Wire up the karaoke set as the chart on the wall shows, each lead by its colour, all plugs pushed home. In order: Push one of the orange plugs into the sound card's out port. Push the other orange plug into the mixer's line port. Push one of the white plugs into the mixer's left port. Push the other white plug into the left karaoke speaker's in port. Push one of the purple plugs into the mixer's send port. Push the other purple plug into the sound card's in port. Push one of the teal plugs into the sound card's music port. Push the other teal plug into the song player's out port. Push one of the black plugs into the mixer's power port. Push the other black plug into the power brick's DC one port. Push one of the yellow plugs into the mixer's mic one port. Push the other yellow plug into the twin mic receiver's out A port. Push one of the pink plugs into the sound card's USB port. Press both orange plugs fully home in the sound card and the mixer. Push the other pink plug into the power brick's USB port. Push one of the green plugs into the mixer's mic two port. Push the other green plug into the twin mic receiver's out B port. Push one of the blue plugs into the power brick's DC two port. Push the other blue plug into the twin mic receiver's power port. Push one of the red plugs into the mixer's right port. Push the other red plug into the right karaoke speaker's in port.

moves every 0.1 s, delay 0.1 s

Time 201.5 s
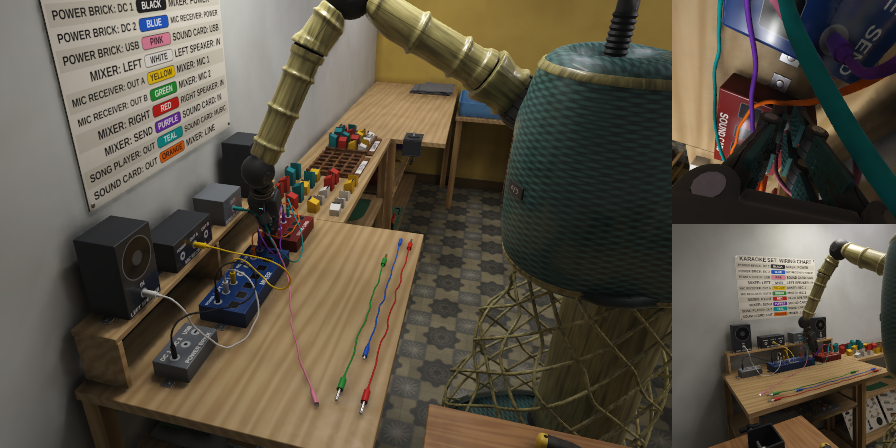C528 R455670571505593536401500514007e509513570

hold
hold
R500499499500500500500
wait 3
R500499500500500500510
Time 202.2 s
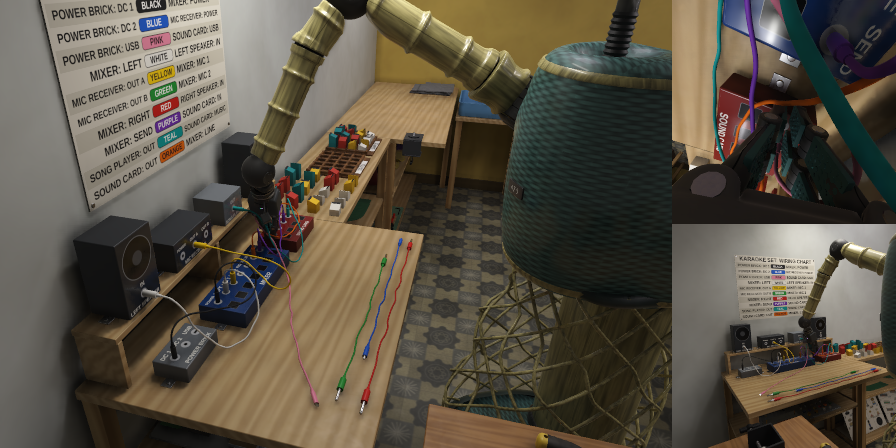C528 R455670571505593536401500514007e509512570

R500499500500500500507
hold
R501500499
hold
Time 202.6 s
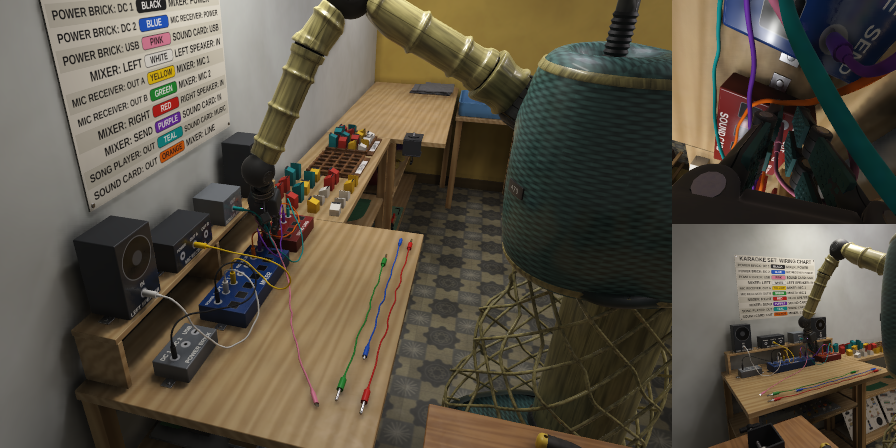C528 R455670571505593536401500514014e510512570

hold
R500498499
R501487496501501500500
R504474490
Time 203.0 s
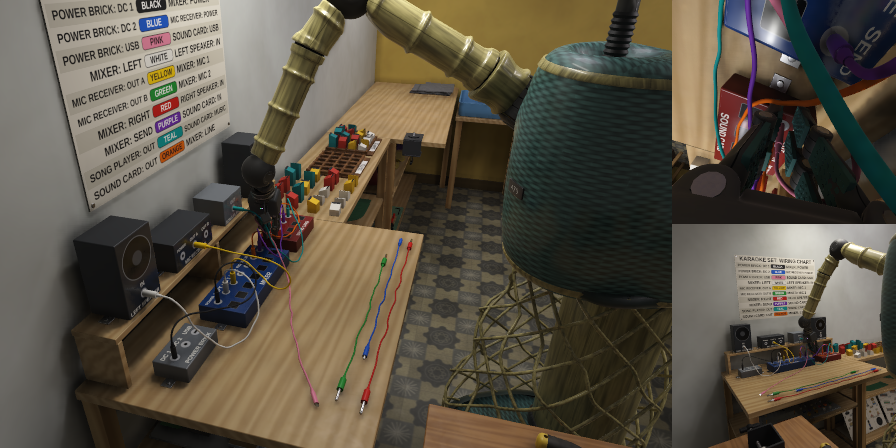C528 R455670571505593536401500514014e510512570

R512463480e517472495
R518461475500500499500e520469495
R513474483e513480496
R504491493e504493499
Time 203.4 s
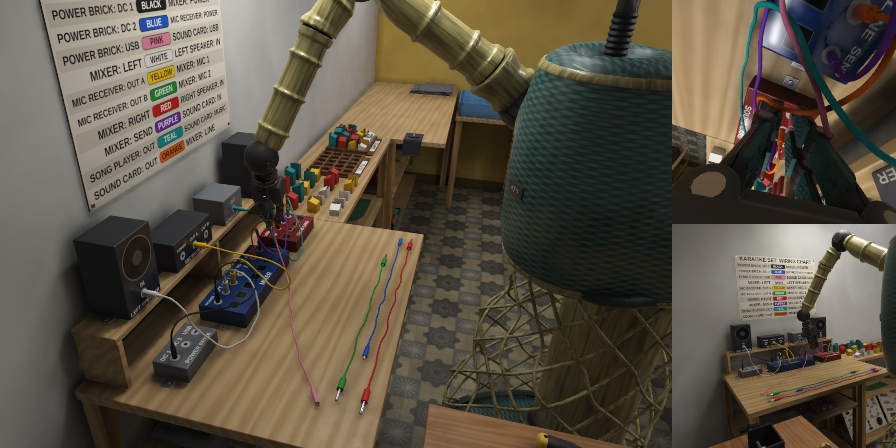C528 R460656564506593536401500515014e516501567

hold
hold
hold
hold
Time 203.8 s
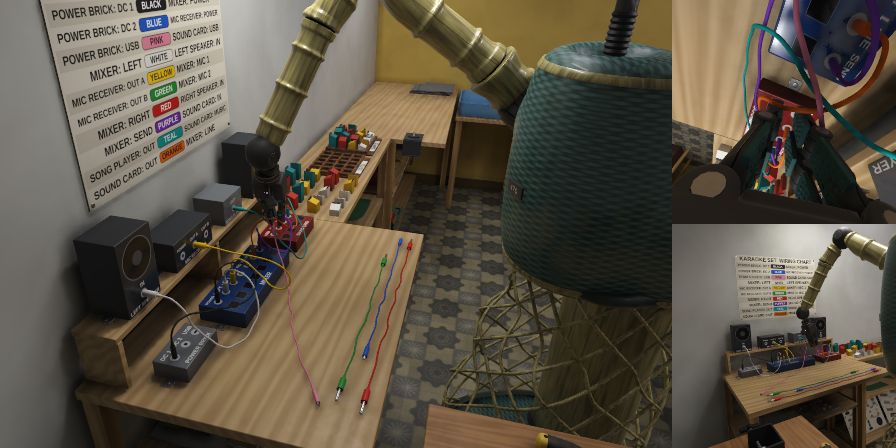C528 R461654563506593536401501515014e517499567

hold
R514488481493497498520
R529476462485495495500e521481539
R532474451478494494500e520490559
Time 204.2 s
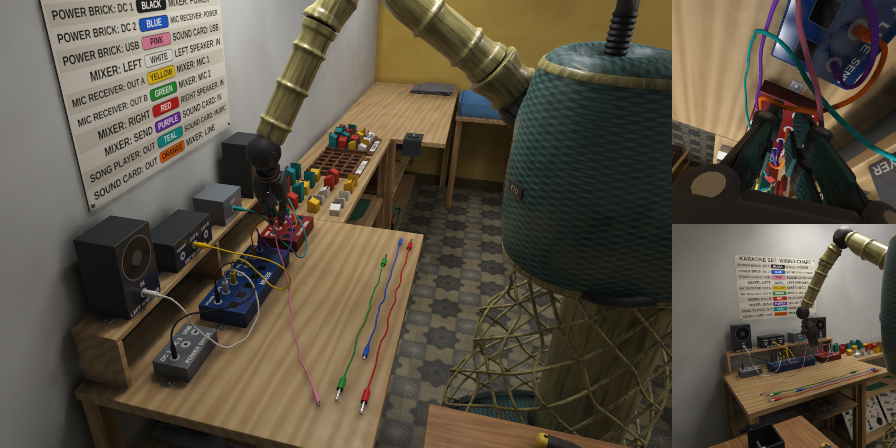C528 R463653560507594533401503513017e519497569

R527483447473493493500e513508569
R520493444470493493500e505525571
R516498442469494494500e498540569
R515499440468495495500e494552565
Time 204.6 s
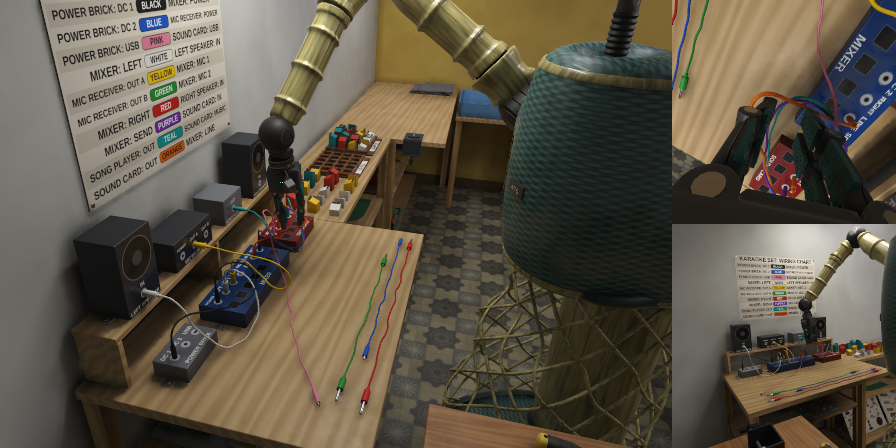C528 R474645541513599504401513502033e524499594

R515498438467495496500e492561559
R518495432466495496500e491568553
R523491421465496497500e489570542
R506494497506500501500e502492496 B500500500
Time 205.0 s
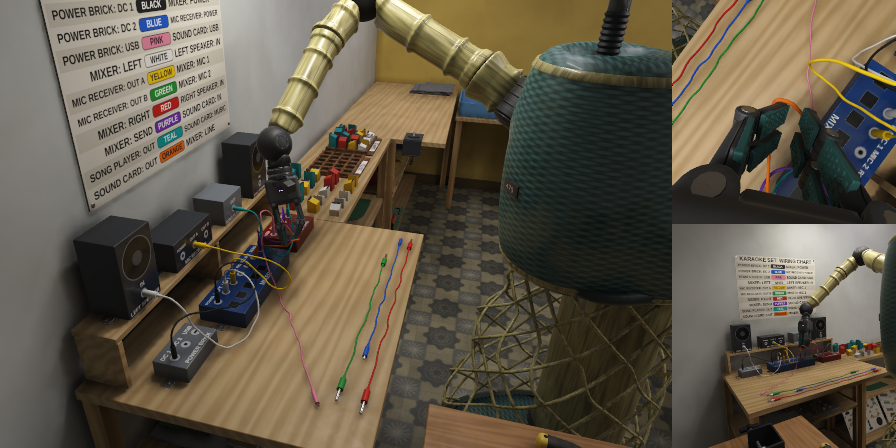C528 R475649521519590461402516489028e521519615

R508492505517499501497e507474489
R512492478e508497511
Re511523545
R500501466
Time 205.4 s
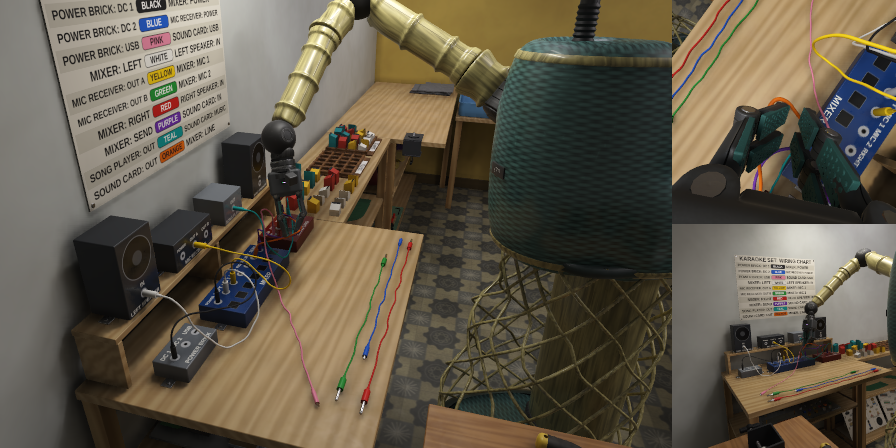C528 R476647530516592464401514493028e518510600

R500496482499496499500
R507491496
R513485509490496498500
R513486515485497496500
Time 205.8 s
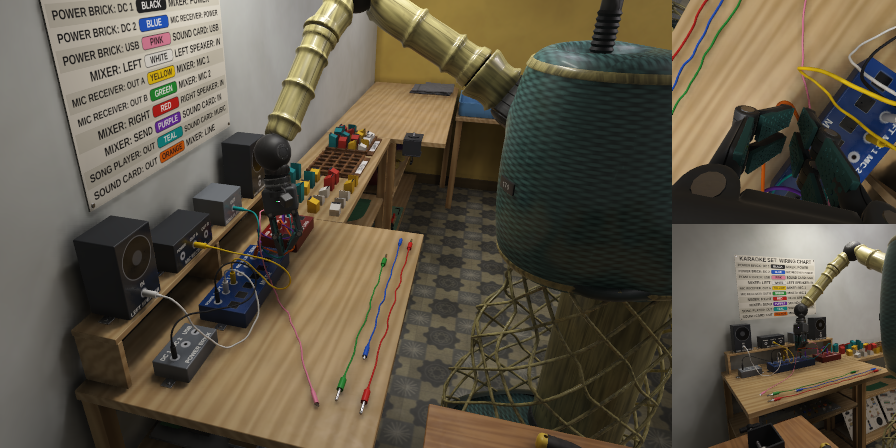C528 R474651516515596476401514494026e518508594

R510493506489499496500
R507499498
R508497495
R508495494e504516524
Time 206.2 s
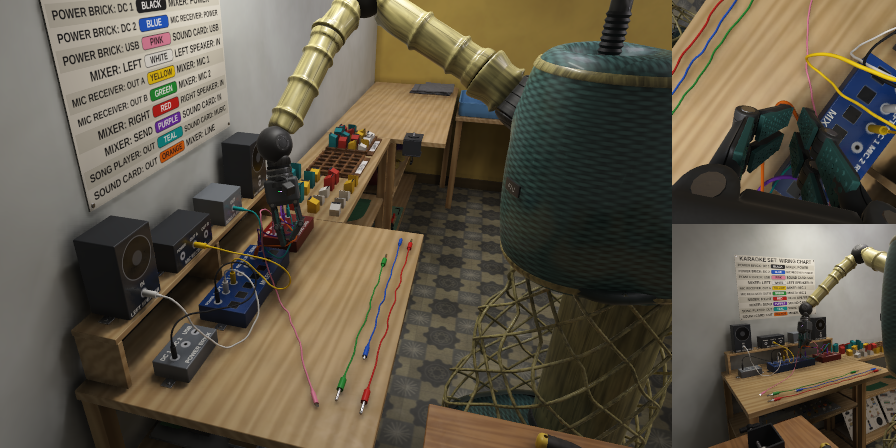C528 R474649523516593468401514491026e521514609

R506497493497500499500
hold
hold
hold
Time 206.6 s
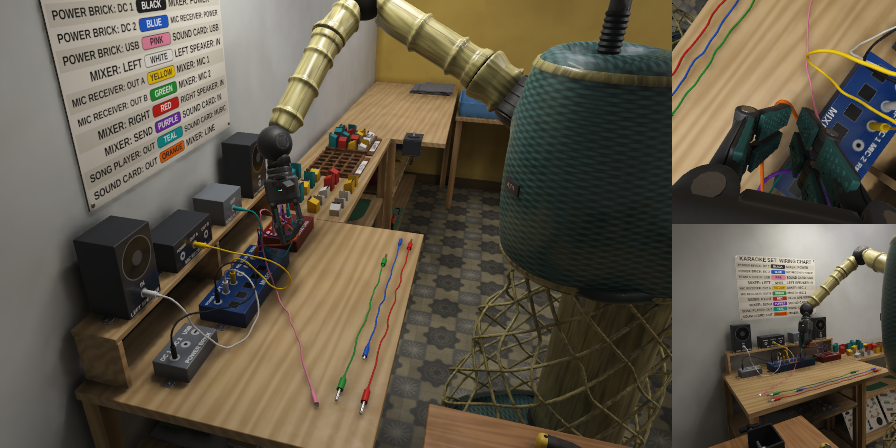C528 R474649524517593467401514491027e521516612

hold
hold
hold
hold
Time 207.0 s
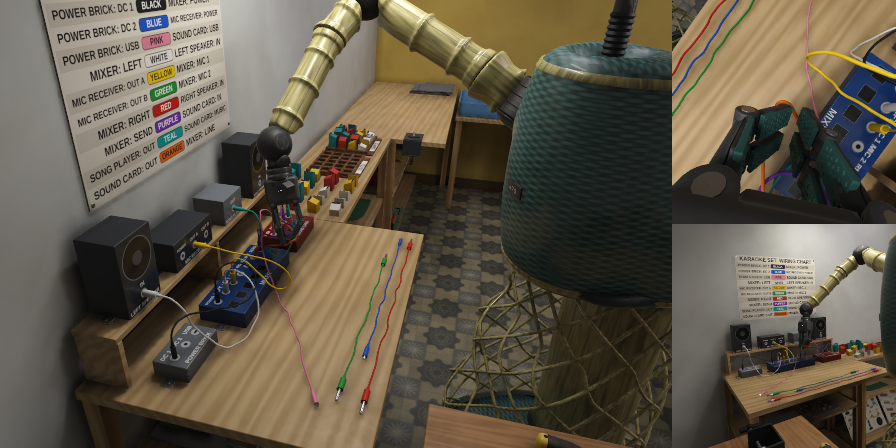C528 R474649524516593467401514491026e522517614

hold
hold
hold
hold
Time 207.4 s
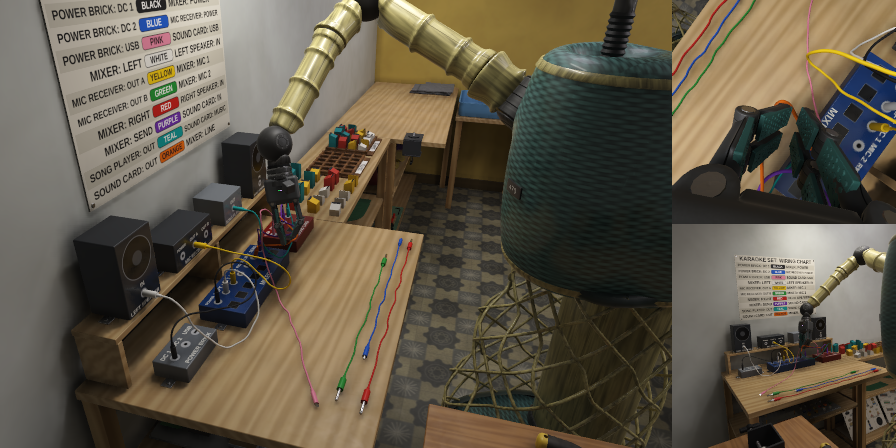C528 R474649524517593467401515491027e522517615

R501496499
R497495505498499498500
R495491508
R493489510
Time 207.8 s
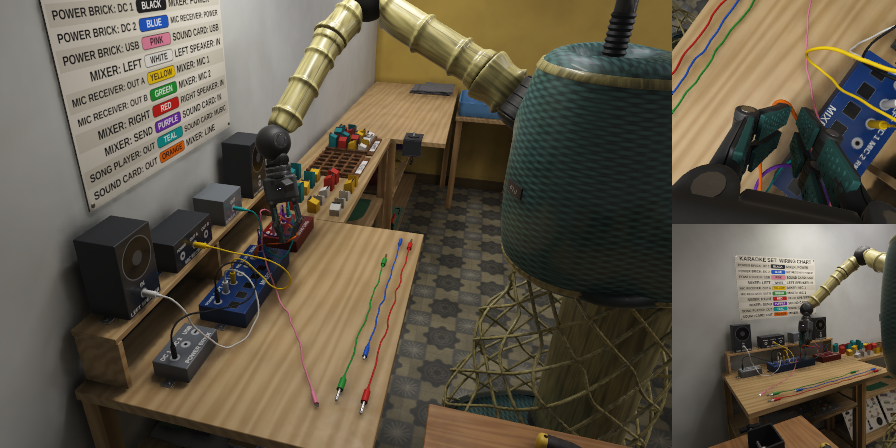C528 R473648525517593466402515491027e522518616

R494486509
R495483507
R497481504e508495507
R499480501500500500500e508494507
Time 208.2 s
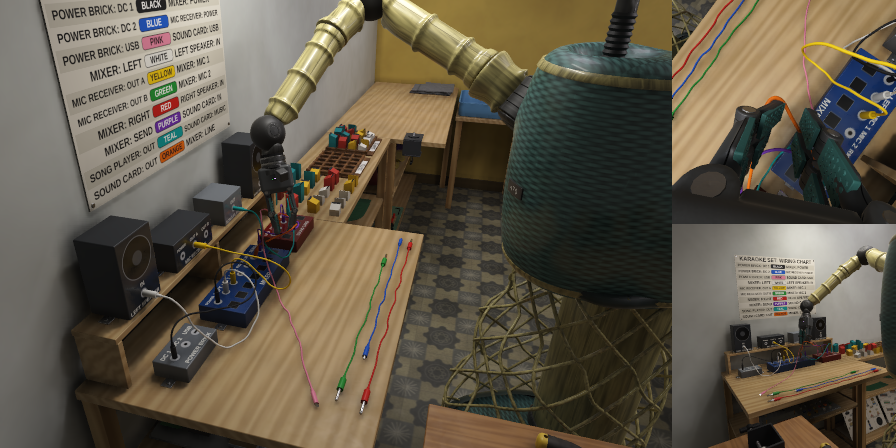C528 R470643530518592465402516490030e525517620

R501479500e508493505
R502478498e508491504
R503477496e507492503
R505476494e507493504
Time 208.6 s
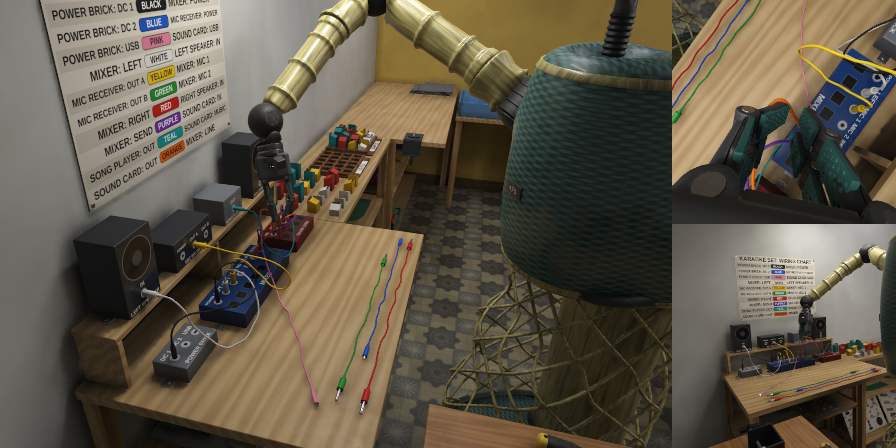C528 R469637531518592466402515491028e528514622

R506480493
R507484492
hold
R507486491
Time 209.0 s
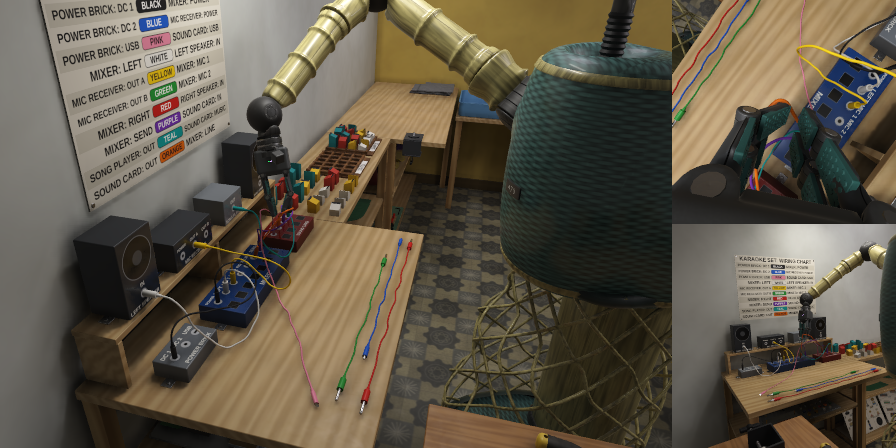C528 R468633532517593468401515492026e529511621

hold
hold
hold
hold
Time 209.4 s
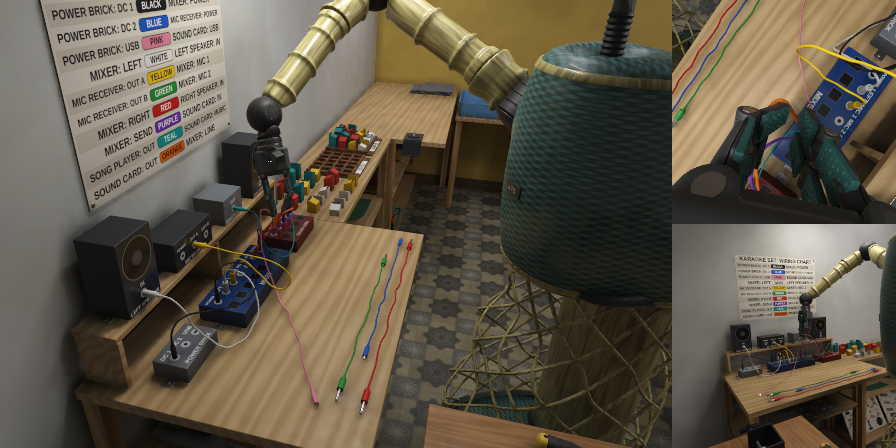C528 R468633532517593468401515492026e529511621

R508486493
hold
hold
hold
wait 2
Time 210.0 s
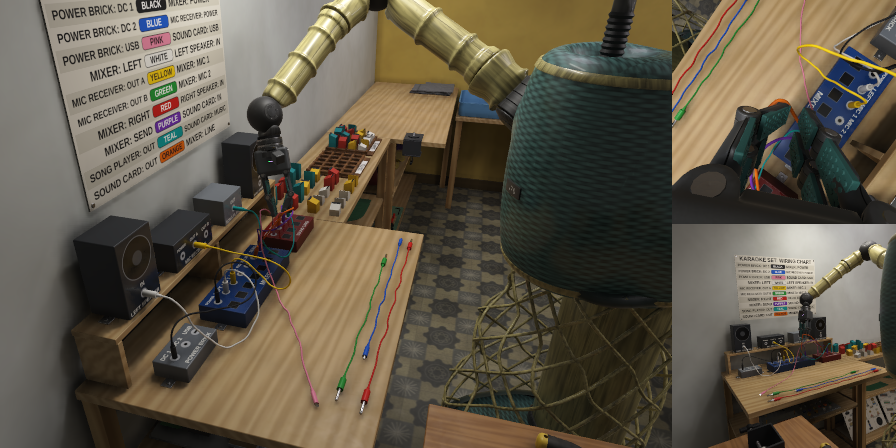C528 R468633532517593468401515492026e529511621

hold
hold
hold
hold
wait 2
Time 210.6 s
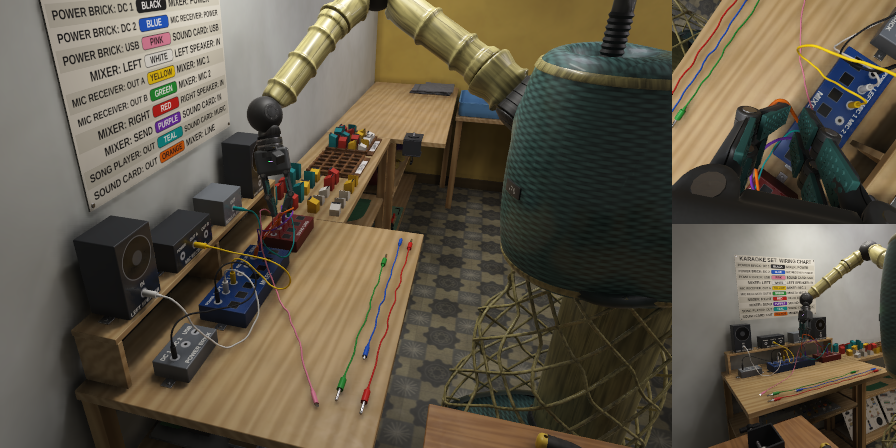C528 R468633532517593468401515492026e529511621

hold
hold
hold
hold
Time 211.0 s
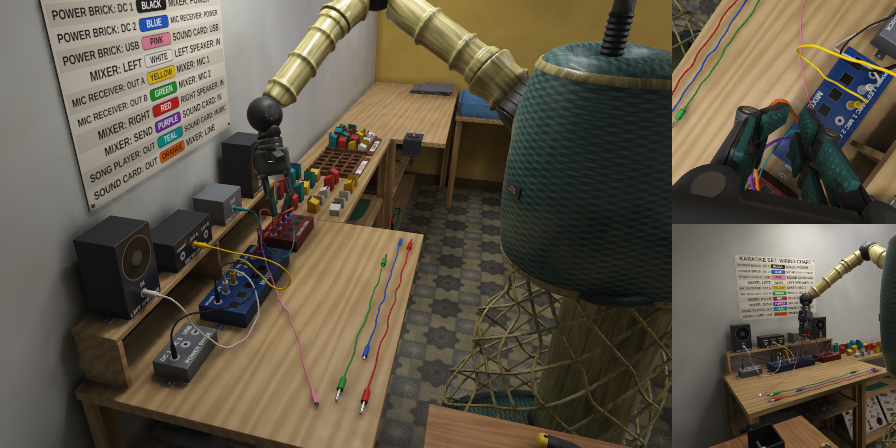C528 R468633532517593468401515492026e529511621

hold
hold
R507486492
hold
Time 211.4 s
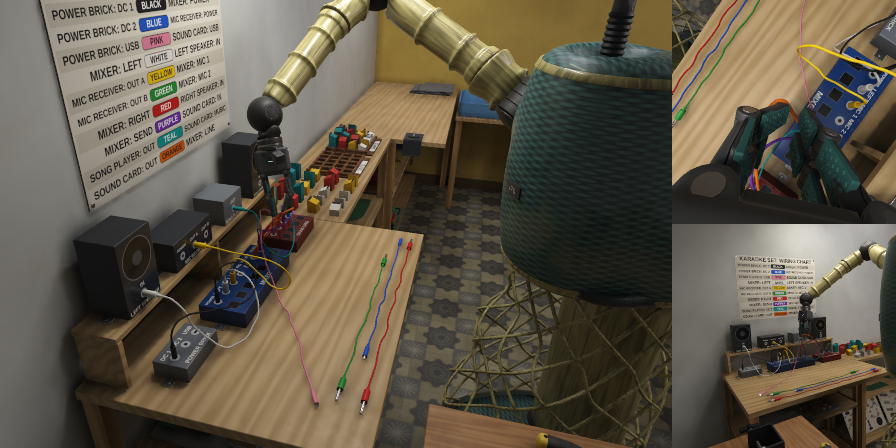C528 R468633532517593468401515492026e529511621

hold
hold
hold
hold
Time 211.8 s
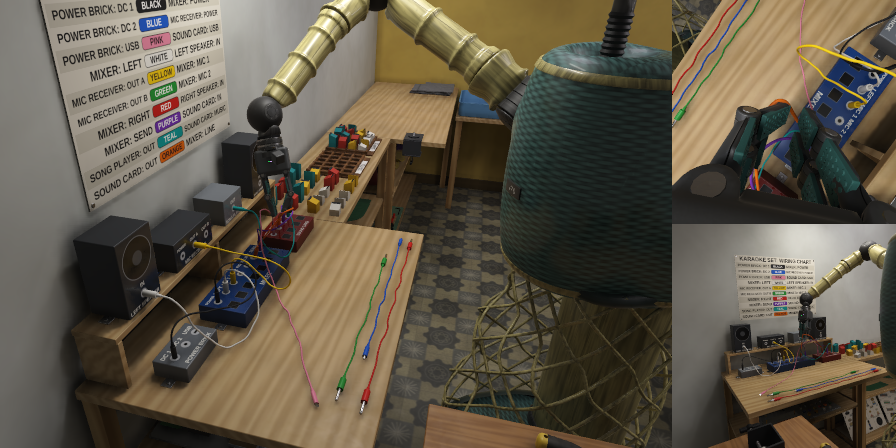C528 R468633532517593468401515492026e529511621

hold
hold
hold
hold
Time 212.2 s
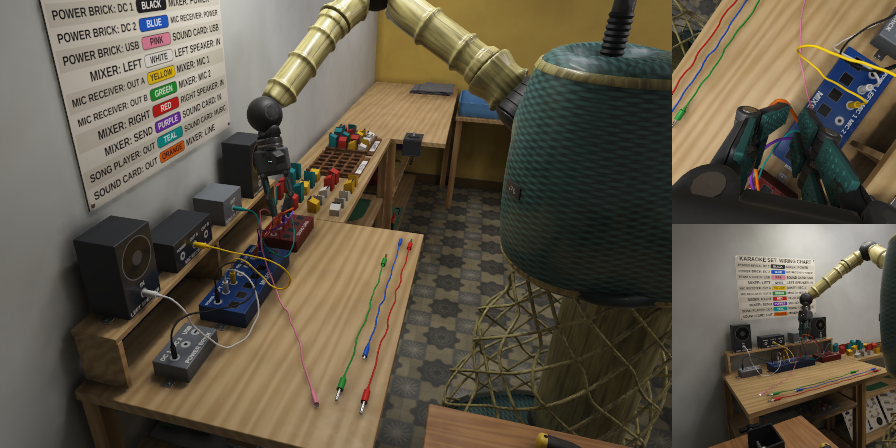C528 R468633532517593468401515492026e529511621

hold
hold
hold
hold
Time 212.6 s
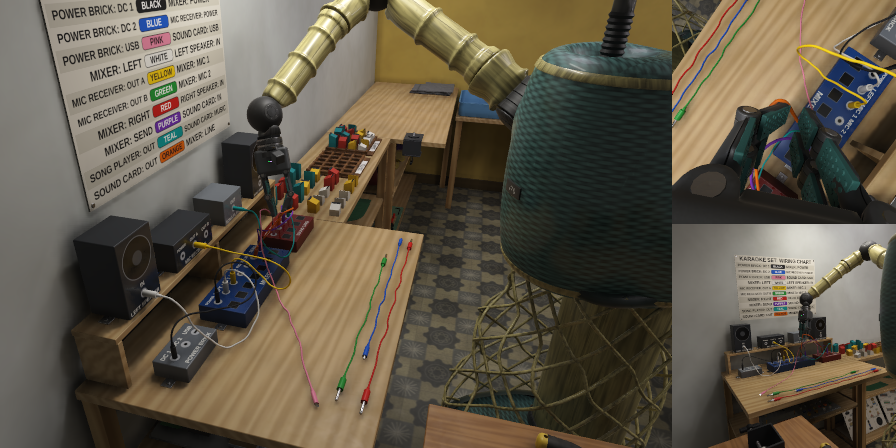C528 R468633532517593468401515492026e529511621

hold
hold
hold
R507486492
